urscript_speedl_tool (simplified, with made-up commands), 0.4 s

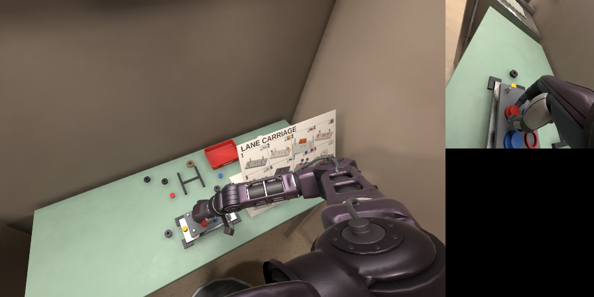R -68 700 234, 0 100 0, -100 0 7, 9, tips 13 23 104, 13 51 106, 6 38 52, -9 36 47, -18 35 43. Base. Camera 760, 0 78 62, 100 0 0

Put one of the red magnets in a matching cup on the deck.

speedl(in_tool([0.001, 0.000, -0.015, 0.00, 0.00, 0.00]), a=5)
rq_move(186)
set_thumb([-0.001, -0.019, 0.000])
set_index([0.000, 0.033, 0.001])
set_middle([0.000, -0.008, 0.010])
set_ring([0.000, -0.001, 0.008])
set_little([0.002, -0.005, 0.005])
set_base([0.000, 0.000, 0.000])
